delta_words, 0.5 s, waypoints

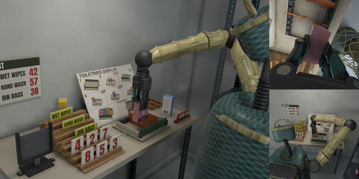R 63 491 1189, 0 100 0, 75 0 -66, 34. Base. Camera 659, 2 33 94, 100 -7 0

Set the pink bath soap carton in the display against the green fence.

R down 47 away 2 tipnear 1 tipright 1 close 6 B500500500
